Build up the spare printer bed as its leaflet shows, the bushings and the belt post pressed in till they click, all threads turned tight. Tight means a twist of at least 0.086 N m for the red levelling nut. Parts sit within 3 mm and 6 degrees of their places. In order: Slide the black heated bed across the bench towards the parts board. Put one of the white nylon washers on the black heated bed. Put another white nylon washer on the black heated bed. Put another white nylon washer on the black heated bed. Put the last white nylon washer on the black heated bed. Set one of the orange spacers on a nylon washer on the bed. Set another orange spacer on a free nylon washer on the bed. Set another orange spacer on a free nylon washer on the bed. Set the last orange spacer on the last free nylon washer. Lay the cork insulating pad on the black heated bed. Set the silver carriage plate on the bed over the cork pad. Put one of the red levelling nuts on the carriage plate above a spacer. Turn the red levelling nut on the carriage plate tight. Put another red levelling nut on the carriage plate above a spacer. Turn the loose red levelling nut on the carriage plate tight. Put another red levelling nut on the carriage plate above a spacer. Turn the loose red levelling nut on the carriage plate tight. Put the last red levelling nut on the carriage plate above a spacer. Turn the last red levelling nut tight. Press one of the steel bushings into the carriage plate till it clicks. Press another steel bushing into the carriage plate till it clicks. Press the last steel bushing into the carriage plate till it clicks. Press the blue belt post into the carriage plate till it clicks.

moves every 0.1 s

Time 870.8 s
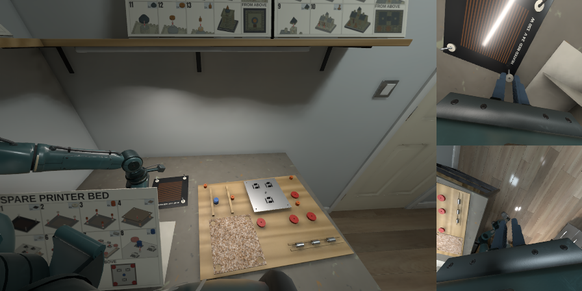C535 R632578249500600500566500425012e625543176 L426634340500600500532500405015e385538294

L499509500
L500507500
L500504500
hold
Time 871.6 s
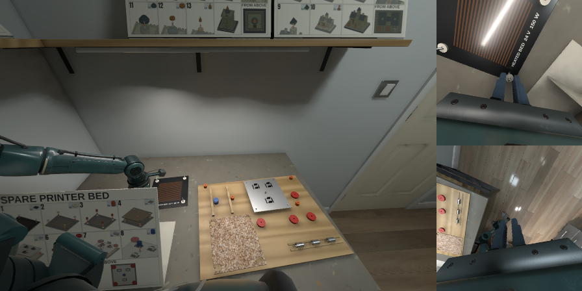C535 R632578249500600500566500425012e625544176 L426640340500600500532500405015e386540296

L500514501e503509502
L500508500
L500503500
hold
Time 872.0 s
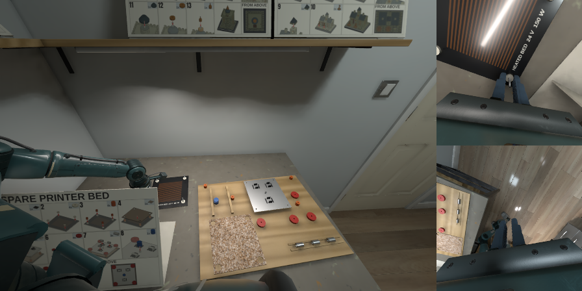C535 R632578249500600500566500425012e625543176 L426644341500600500532500405015e387542297

hold
L500500500500500500513
hold
hold
hold
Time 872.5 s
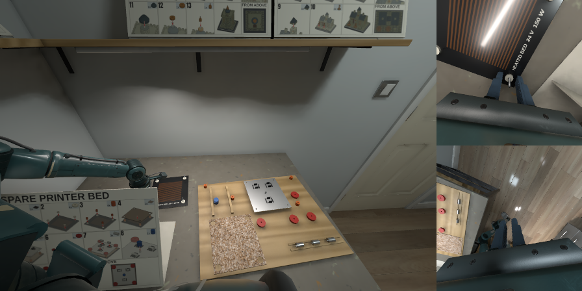C535 R632578249500600500566500425012e625543176 L426644340500600500532500405028e387542297

hold
hold
L500487500e493502489
L502473501e489502484
L511467504500502500500
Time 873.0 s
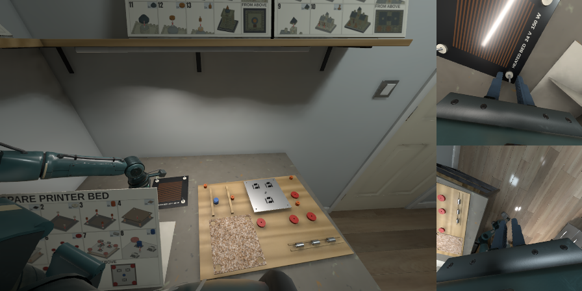C535 R632578249500600500566500425012e625543176 L426639340500600500532500405028e384543293

L524468510500504500500
L537478516500505500500
L545489518499506500500
L549495519499507500500
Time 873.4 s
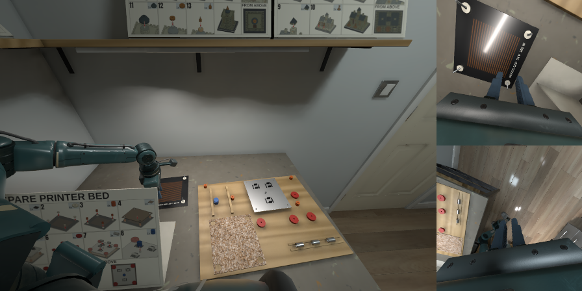C535 R632578249500600500566500425012e625543176 L440629346500600500525500403028e390542301

L549497520500507500500
L548499520501507500500e539498533
L548500520501507500500
L549501520500507499500
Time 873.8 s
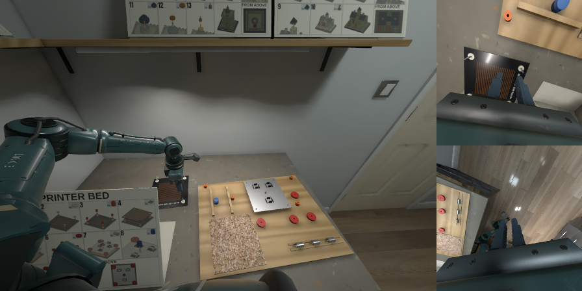C535 R632578249500600500566500425012e625543176 L461628355500600500515500401028e406541315

L548503519500506499500
L545506518500506500500
L541508516501506500500
L530508511501504500500
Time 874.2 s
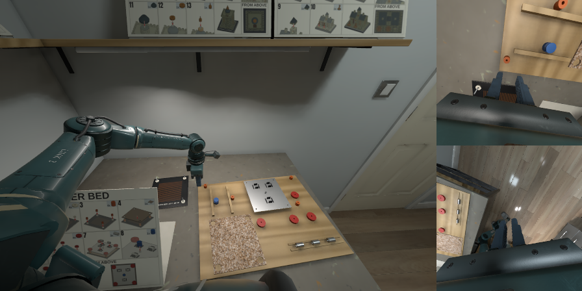C535 R632578249500600500566500425012e625543176 L480631362500600500506500400028e424545323

L519505508501503499500
L508503504
hold
L500500500500500500500
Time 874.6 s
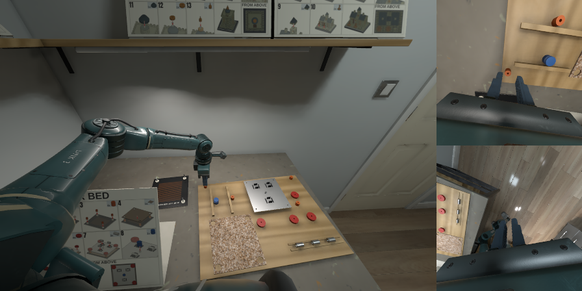C535 R632578249500600500566500425012e625543176 L485632364501600500503500400028e429547324

hold
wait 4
L498512502
L497523503e506509500
L498526501
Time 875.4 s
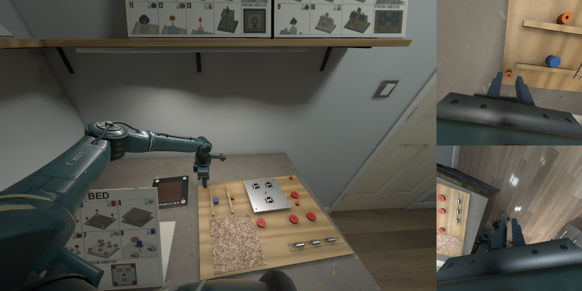C535 R632578249500600500566500425012e625543176 L485637365500600500503500400028e430549325

L499519500
L499511500
hold
hold
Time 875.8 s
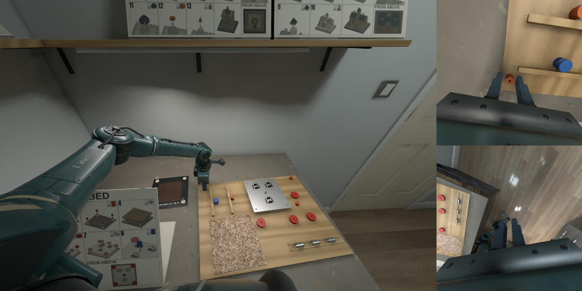C535 R632578249500600500566500425012e625543176 L484642365500600500503500400028e432552325

hold
hold
L500500500500500501480
hold
hold
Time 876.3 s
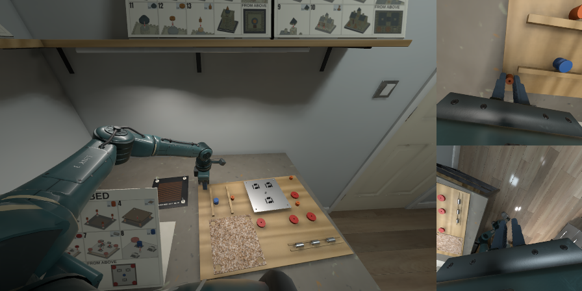C535 R632578249500600500566500425012e625543176 L484642365500600500503500400014e432552325

hold
hold
L500487500
L498475499
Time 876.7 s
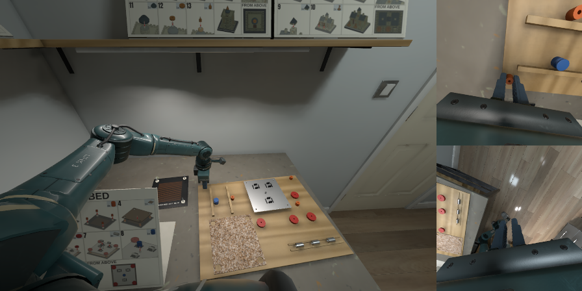C535 R632578249500600500566500425012e625543176 L484639365500600500503500400014e432551325

L486470494500498499500
L472474488500495500500
L461482484499494500500e460483487
L456491482499494500500
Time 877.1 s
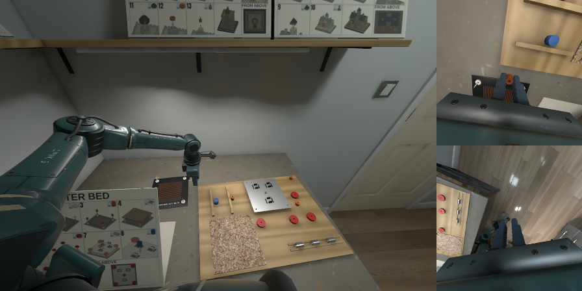C535 R632578249500600500566500425012e625543176 L472629360500600500510500400014e418544321

L453497480499493500500
L452498480500493500500
L452499480500493500500
L453500480499493500500
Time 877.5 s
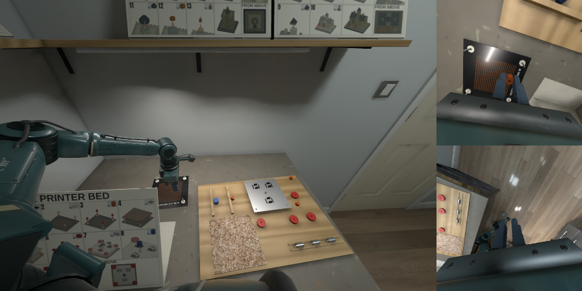C535 R632578249500600500566500425012e625543176 L452629351501600500520500402014e400542310

L453502480499493501500
L454504480500494501500
L457507481500494500500
L463509484500494500500
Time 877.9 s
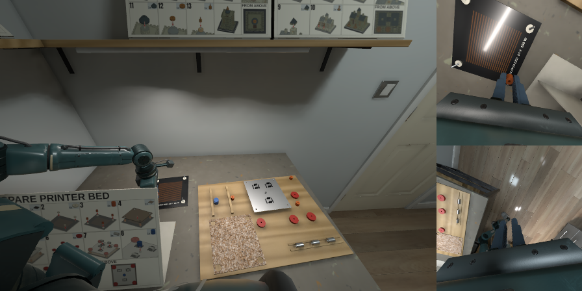C535 R632578249500600500566500425012e625543176 L433631343500600500529500404014e387542297

L473508489
L482506493499498500500
L491503496
L497501498500499501500
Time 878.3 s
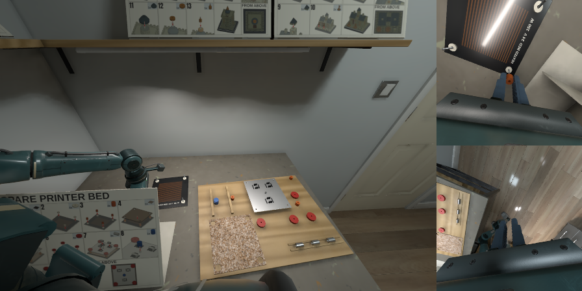C535 R632578249500600500566500425012e625543176 L426633340500600500532500405014e382543291

L500500500
L500500500500500500500
hold
L500500500
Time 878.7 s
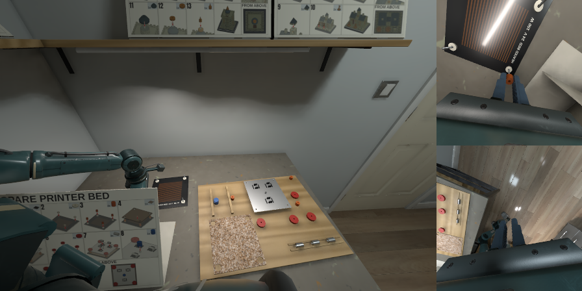C535 R632578249500600500566500425012e625543176 L426633340500600500532500405014e382543290

hold
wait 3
L500505500
L500509501
L499509501
